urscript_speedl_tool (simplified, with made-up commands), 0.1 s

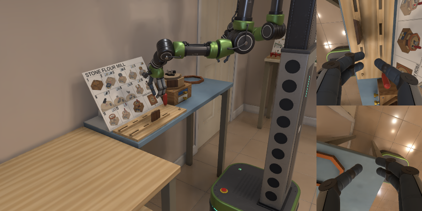R 450 425 1862, 0 100 0, 96 0 -26, 26, tips 0 -22 146, 12 20 147, -12 21 147. L -22 427 1194, 1 100 3, -67 -2 74, 19, tips 0 19 145, 12 -17 147, -12 -18 147. Base. Camera 1387, -1 38 92, 100 3 0

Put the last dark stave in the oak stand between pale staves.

right: speedl(in_tool([-0.003, -0.001, -0.001, 0.00, 0.00, 0.00]), a=5)
right: rq_move(203)
right: set_thumb([0.000, 0.000, 0.000])
right: set_index([0.000, 0.000, 0.000])
right: set_middle([0.000, 0.000, 0.000])
left: speedl(in_tool([0.087, -0.043, 0.097, 0.04, -0.03, -0.20]), a=5)
left: rq_move(216)
left: set_thumb([0.000, 0.000, 0.000])
left: set_index([0.000, 0.000, 0.000])
left: set_middle([0.000, 0.000, 0.000])
set_base([0.000, 0.000, 0.00])
